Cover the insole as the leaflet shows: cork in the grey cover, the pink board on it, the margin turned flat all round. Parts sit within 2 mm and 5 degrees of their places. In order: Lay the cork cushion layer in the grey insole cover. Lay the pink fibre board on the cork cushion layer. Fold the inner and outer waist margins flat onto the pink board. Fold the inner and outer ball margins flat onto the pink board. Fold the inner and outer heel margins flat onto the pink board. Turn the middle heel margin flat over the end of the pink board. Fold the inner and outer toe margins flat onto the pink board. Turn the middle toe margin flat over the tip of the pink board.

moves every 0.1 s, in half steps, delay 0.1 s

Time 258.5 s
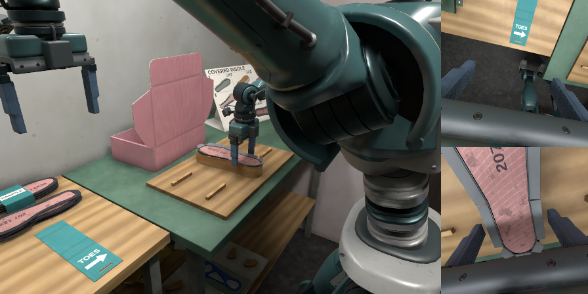C524 R514609469500600500558501581090e581538501 L430542365500600500556500583110e471478302

R500498500500500500488
R499492501
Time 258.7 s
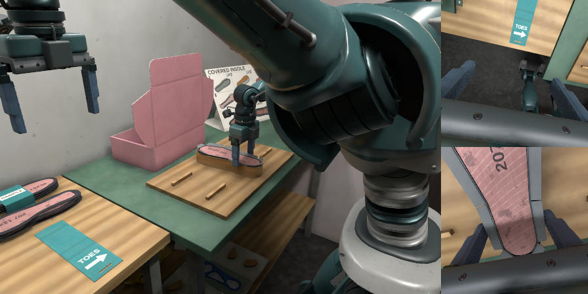C524 R514609469500600500558501581078e581538501 L430542365500600500556500583110e471478302

R499494501500500500493
R500492500
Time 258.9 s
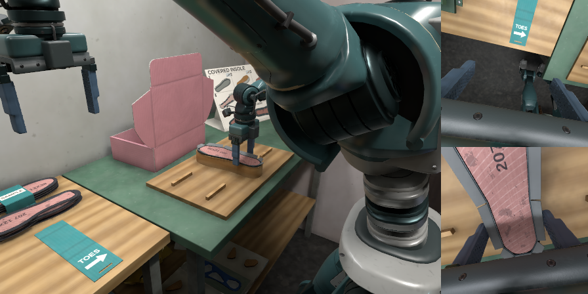C524 R514608469500600500558501581074e581538501 L430542365500600500556500583110e471478302

R500492500500500500497
R500492500
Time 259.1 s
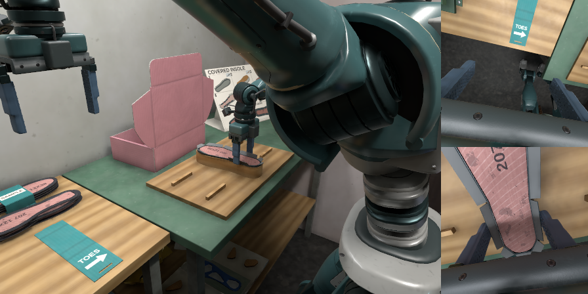C524 R514607469500600500558500581068e581538501 L430542365500600500556500583110e471478302

R500494500500500500494
R500496500
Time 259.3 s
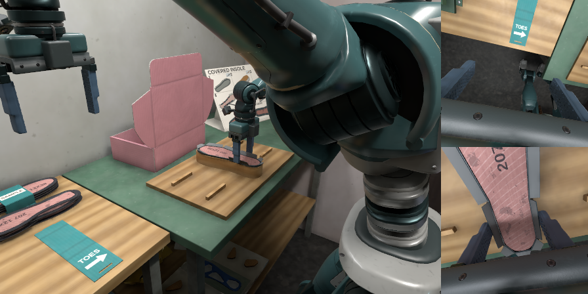C524 R514607469500600500558500581062e581537501 L430542365500600500556500583110e471478302

R500496500
R500498500500500500475
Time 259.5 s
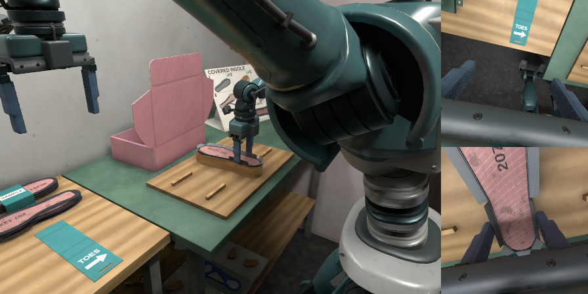C524 R514606469500600500558500581062e581537501 L430542365500600500556500583110e471478302

hold
hold
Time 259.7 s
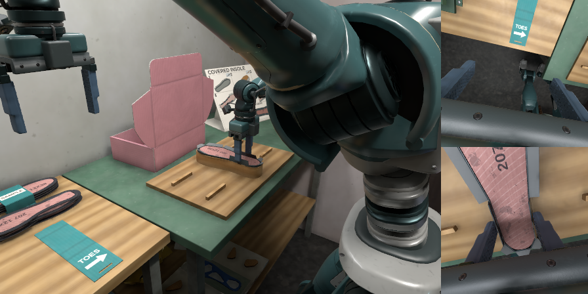C524 R514606469500600500558500581049e581537501 L430542365500600500556500583110e471478302

hold
hold
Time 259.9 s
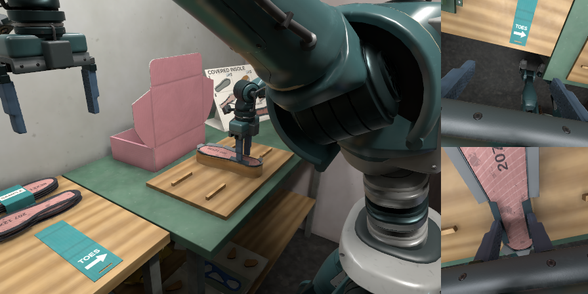C524 R514606469500600500558500581037e581537501 L430542365500600500556500583110e471478302

R500506500
R500510500
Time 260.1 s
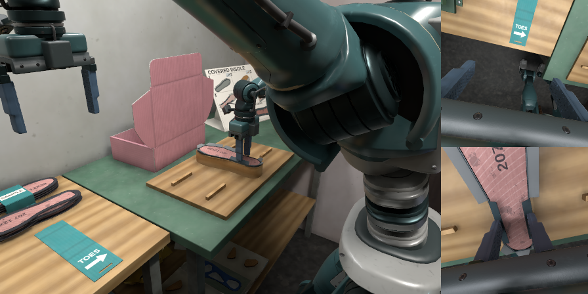C524 R514607469500600500558500581037e581537501 L430542365500600500556500583110e471478302

R501510499
R501510499
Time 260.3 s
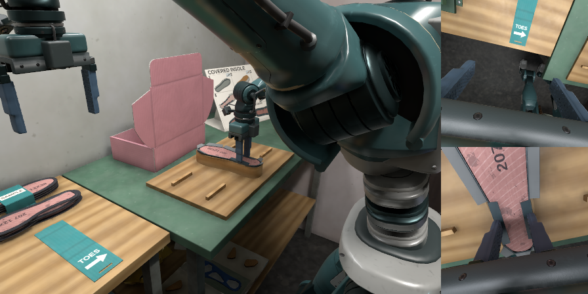C524 R514608469499600500558500581037e581538501 L430542365500600500556500583110e471478302

hold
hold
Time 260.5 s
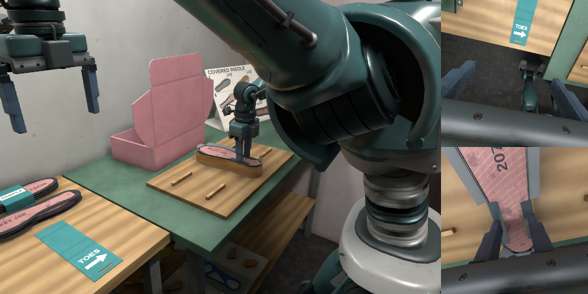C524 R514608469499600500558500581037e581538501 L430542365500600500556500583110e471478302

hold
R500500500
R500492500499500499540
R494486506500500500540
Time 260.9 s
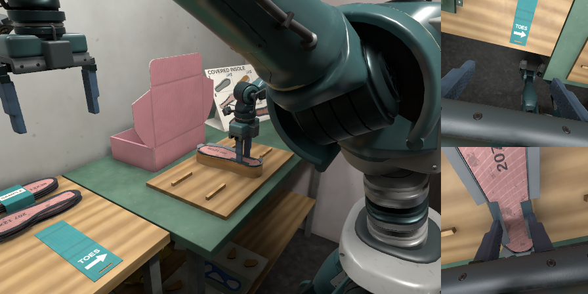C524 R514608469499600500558500581037e581538501 L430542365500600500556500583110e471478302

R486486511500500500540
R477492516500498500540
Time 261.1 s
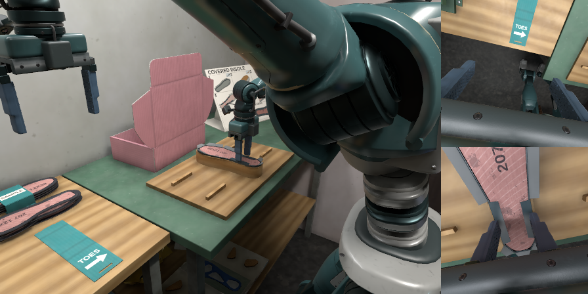C524 R513606470500600500558500581053e580537501 L430542365500600500556500583110e471478302

R471496519500498500540
R471498519500500500539
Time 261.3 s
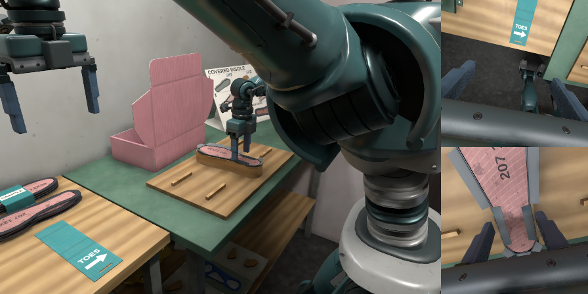C524 R511605472500600500558500582066e579537501 L430542365500600500556500583110e471478302

R473498521500500500500
R473498521500498500500
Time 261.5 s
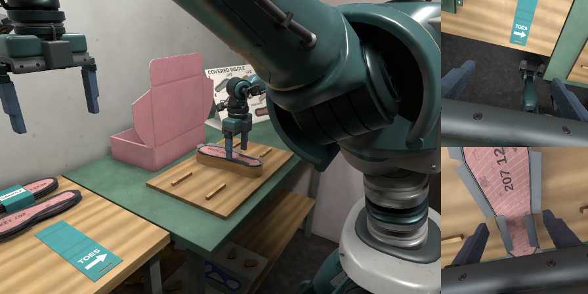C524 R507605474500600499558501582089e576537500 L430542365500600500556500583110e471478302

R473500521
R474500519
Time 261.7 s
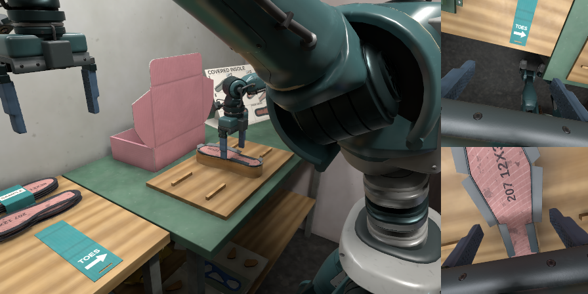C524 R504605476500600499557501582105e574537500 L430542365500600500556500583110e471478302

R476500518
R481508512
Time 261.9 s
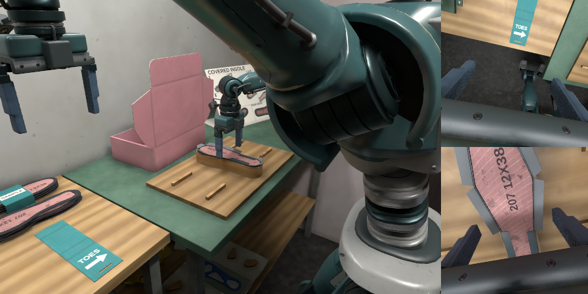C524 R501605478500600499557501582105e572537499 L430542365500600500556500583110e471478302

R491518505501498501500
R499522501
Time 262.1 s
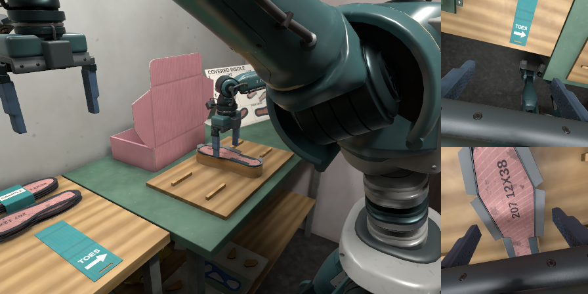C524 R499606480500600499557501582105e571538499 L430542365500600500556500583110e471478302

R500518500500500500490
hold
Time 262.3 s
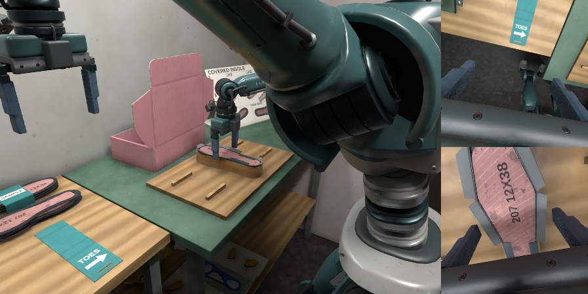C524 R499608480500600500557500583105e571539498 L430542365500600500556500583110e471478302

R500498500500500500486
R500492500
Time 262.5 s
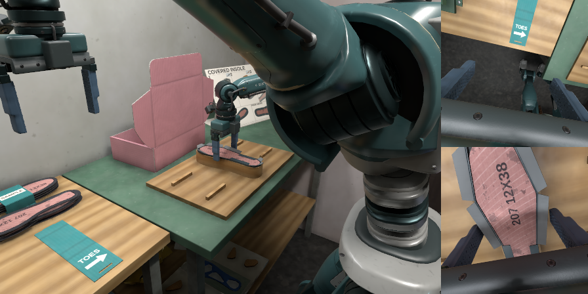C524 R499609480500600500557500582092e571539498 L430542365500600500556500583110e471478302

R500494500500500500494
R499492501
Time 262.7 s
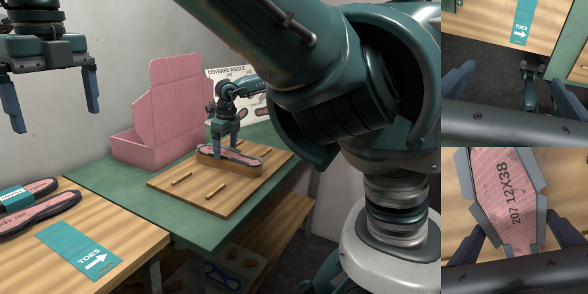C524 R499608480500600500557500582089e571538498 L430542365500600500556500583110e471478302

R500492500500500500494
R500494500
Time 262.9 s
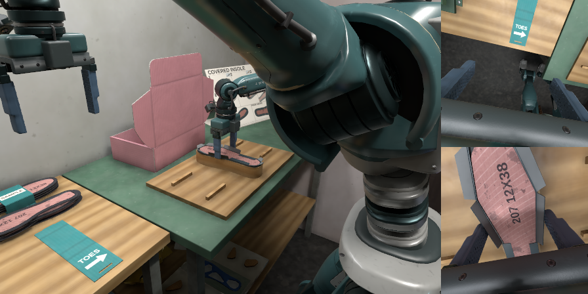C524 R499607480500600500557500582078e571538499 L430542365500600500556500583110e471478302

R500496500
R500498500500500500474
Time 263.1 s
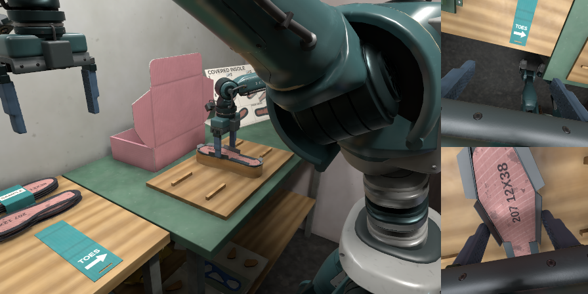C524 R499607480500600500557500582076e571538499 L430542365500600500556500583110e471478302

hold
hold
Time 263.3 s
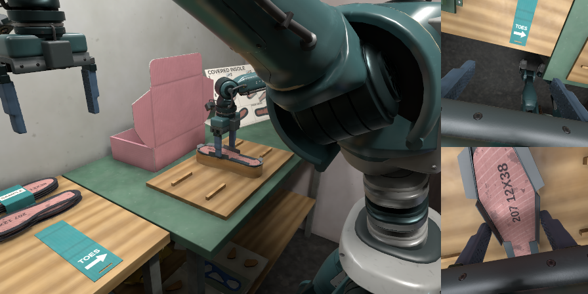C524 R499606480500600500557500582063e571538499 L430542365500600500556500583110e471478302

hold
hold
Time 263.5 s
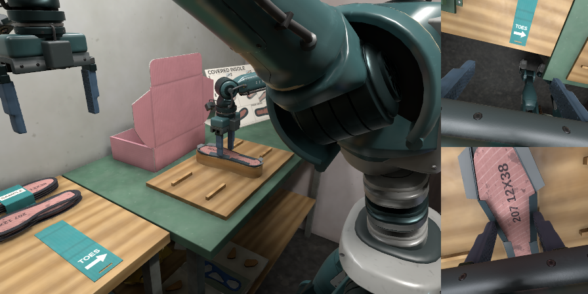C524 R499606480500600500557500582050e571538499 L430542365500600500556500583110e471478302

R500506500
R500510500
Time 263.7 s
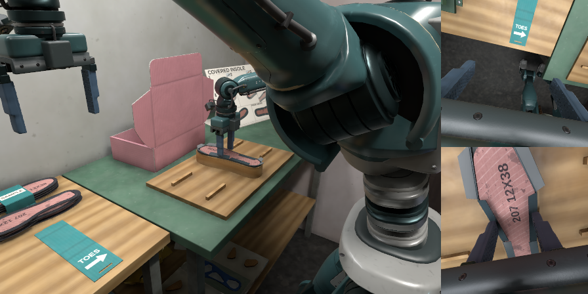C524 R499606480500600500557500582050e571538499 L430542365500600500556500583110e471478302

R500512500
R500510500
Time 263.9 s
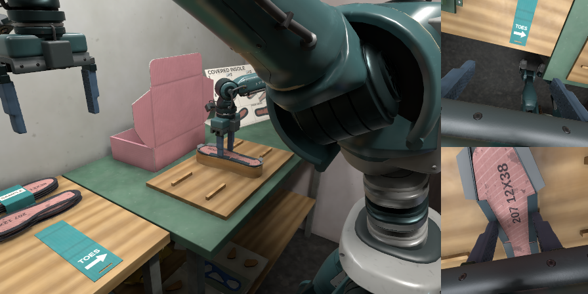C524 R499607480500600500557500582050e571538499 L430542365500600500556500583110e471478302

hold
hold
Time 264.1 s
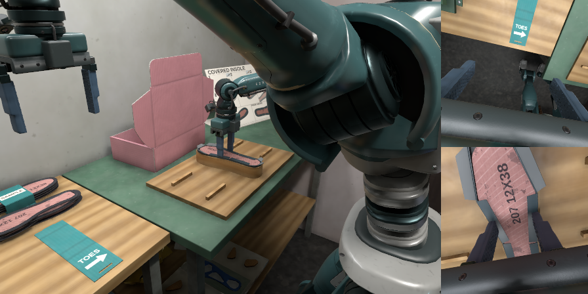C524 R499608480499600500557500582050e571538499 L430542365500600500556500583110e471478302

R500500500
R503492497500500500538
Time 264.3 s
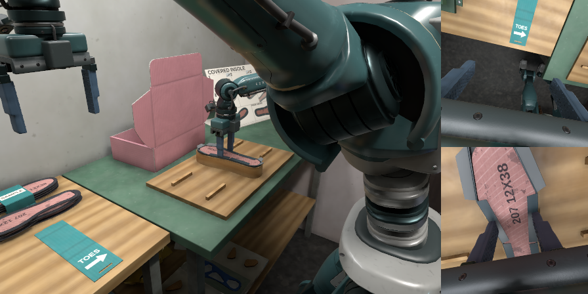C524 R499607480500600500557500582050e571538499 L430542365500600500556500583110e471478302

R523486484
R546486467
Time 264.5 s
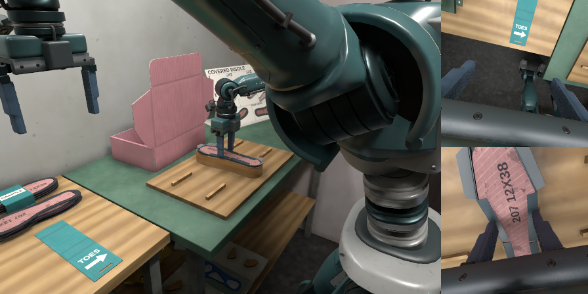C524 R501606478499600500557500582060e573538499 L430542366500600500556500583110e471478302

R566492453
R579496444
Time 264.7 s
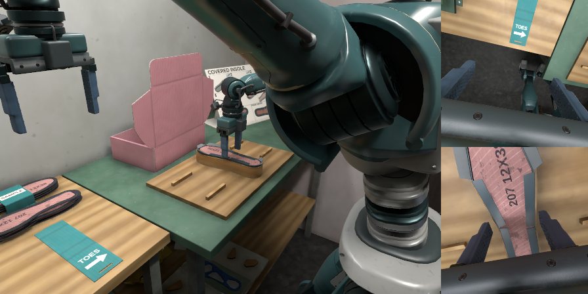C524 R508605473499600500557500583078e578537500 L430542365500600500556500583110e471478302

R583498439499500499500e549494508
R576500444e542494507
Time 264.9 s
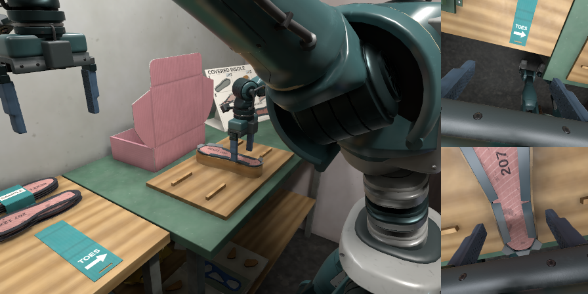C524 R515605469499600500557500582088e581537501 L430542365500600500556500583110e471478302

R550508463
R524516482
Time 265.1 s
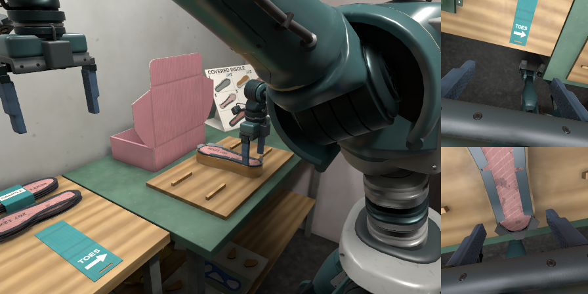C524 R524606463499600500557500582088e587537502 L430542365500600500556500583110e471478302

R509520495
R501518499500500500489
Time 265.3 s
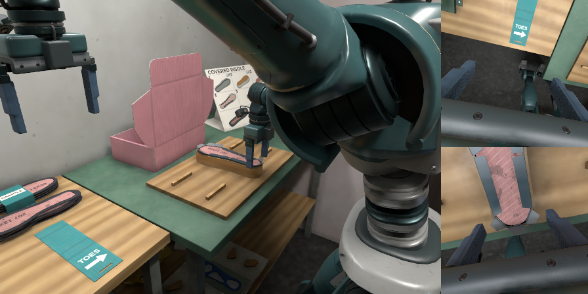C524 R525608462500600500557500582088e587538502 L430542365500600500556500583110e471478302

hold
R500498500500500500483
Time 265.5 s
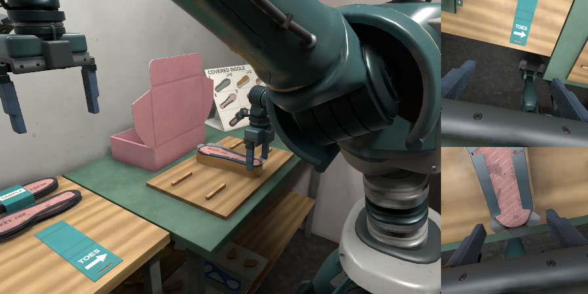C524 R525609462500600500557500582084e587538502 L430542365500600500556500583110e471478302

R500492500
R500492500500500500493
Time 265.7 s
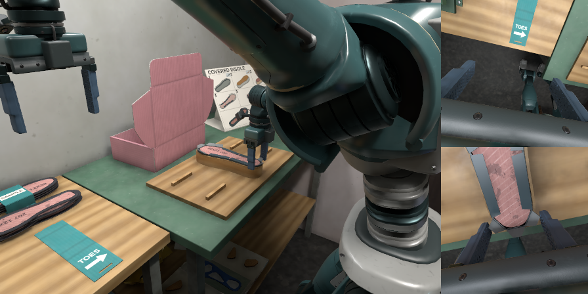C524 R525608462500600500557500582071e587538502 L430542365500600500556500583110e471478302

R499492501
R500494500500500500494
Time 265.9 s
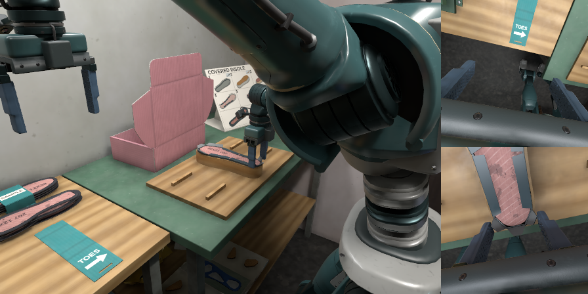C524 R525607462500600500557500582065e587538502 L430542365500600500556500583110e471478302

R500494500
R500496500
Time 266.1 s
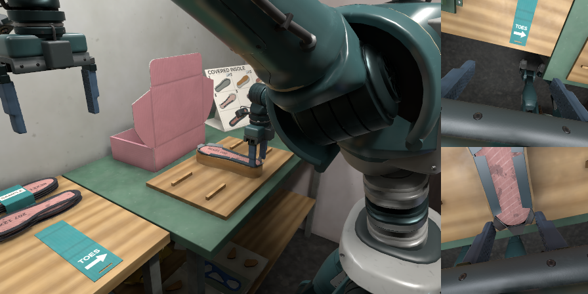C524 R525607462499600500557500582059e587537502 L430542365500600500556500583110e471478302

hold
hold
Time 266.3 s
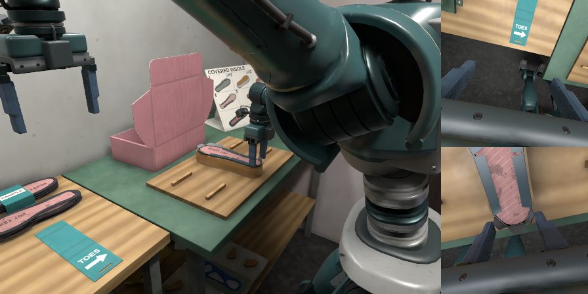C524 R525606462499600500557500582059e587537502 L430542365500600500556500583110e471478302

R500500500500500500473
hold
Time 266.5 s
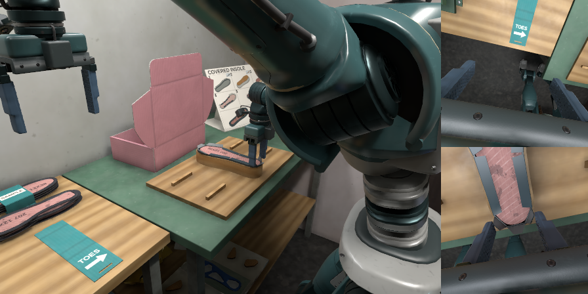C524 R525606462499600500557500582050e587537502 L430542365500600500556500583110e471478302

hold
hold
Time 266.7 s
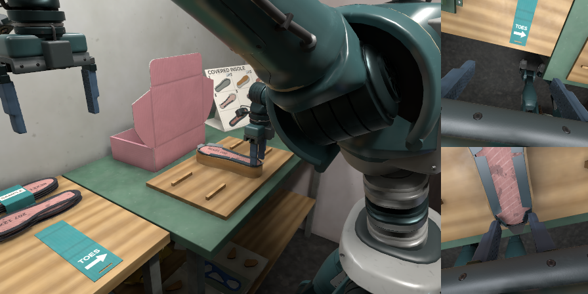C524 R525606462499600500557500582036e587537502 L430542365500600500556500583110e471478302

hold
hold
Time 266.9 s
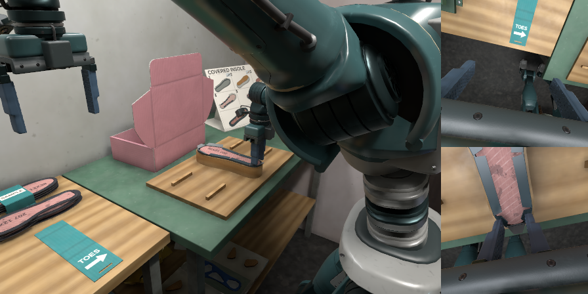C524 R525606462499600500557500582032e587537502 L430542365500600500556500583110e471478302

hold
R500506500
R500510500
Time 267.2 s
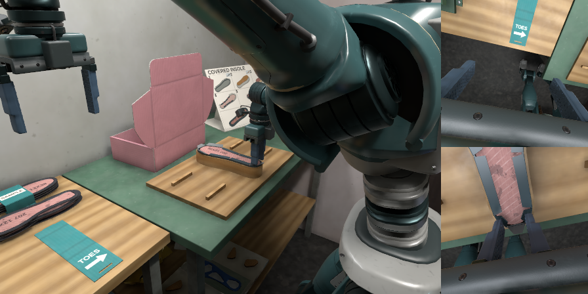C524 R525607462499600500557500582032e587537502 L430542365500600500556500583110e471478302

R500512500
R500510500
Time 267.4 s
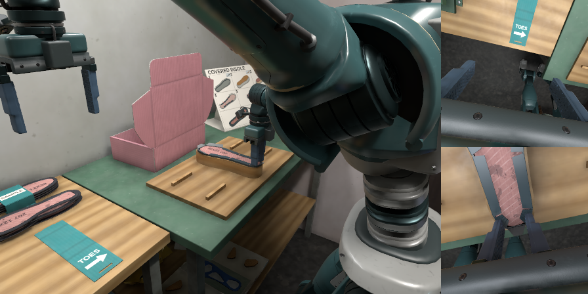C524 R525608462499600500557500582032e587538502 L430542365500600500556500583110e471478302

hold
hold
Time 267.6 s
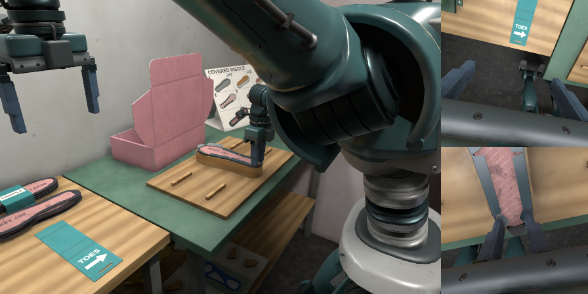C524 R525608462499600500557500582032e587538502 L430542365500600500556500583110e471478302

R500500500
R501492499499500499468
R506486494
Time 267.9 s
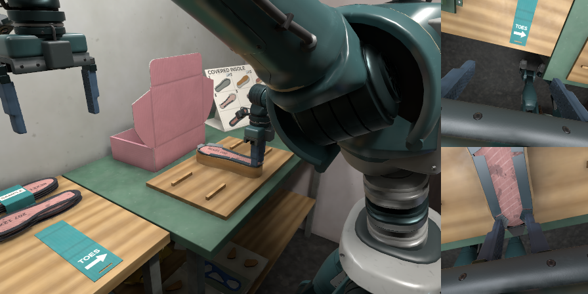C524 R525607462500600500557500582026e587538502 L430542366500600500556500583110e471478302

R511486492
R519490488
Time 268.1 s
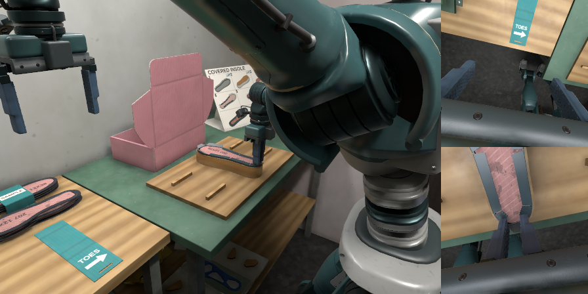C524 R526606461500600499557501582008e588537502 L430542365500600500556500583110e471478302

R524494485
R527498482
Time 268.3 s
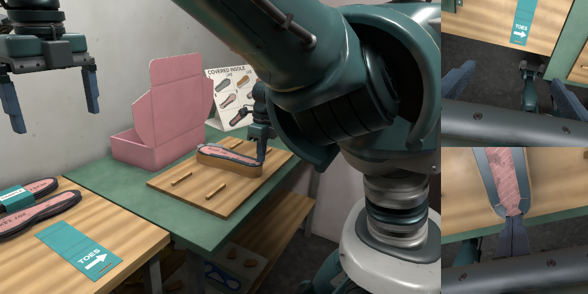C524 R528605459500600500557500582000e589537502 L430542365500600500556500583110e471478302

R526502484
R514510489
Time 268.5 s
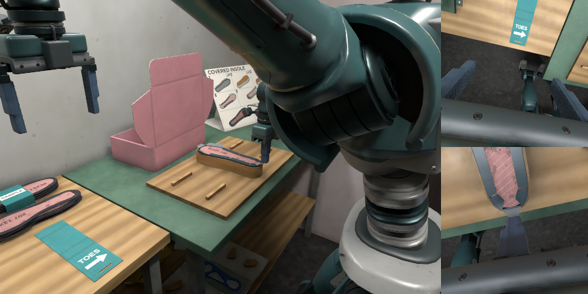C524 R531605457500600500557500582000e591537502 L430542365500600500556500583110e471478302

R504518496
R501518499
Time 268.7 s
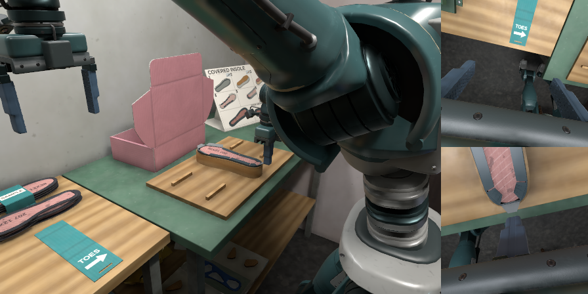C524 R532606457500600500557500582000e591537502 L430542365500600500556500583110e471478302

R499514501
R493504504
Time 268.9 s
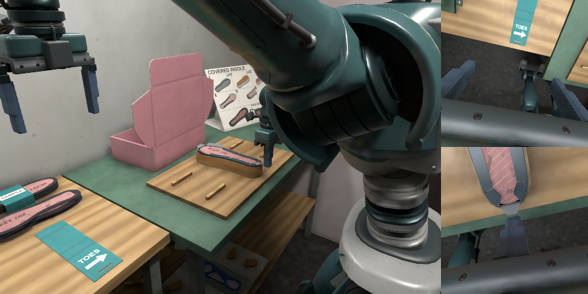C524 R532608457500600500557500582000e591539502 L430542365500600500556500583110e471478302

R489492508
R486488511
